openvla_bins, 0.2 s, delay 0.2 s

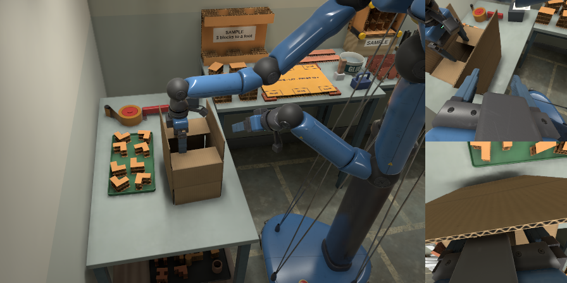R -121 -3 1287, -3 75 66, -24 -65 72, 94. L 110 -49 1204, -52 11 85, 84 -10 53, 68. Base. Camera 1048, 3 -75 -66

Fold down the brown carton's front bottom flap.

128 128 128 128 128 128 255 108 129 134 126 126 131 184 128 128 128
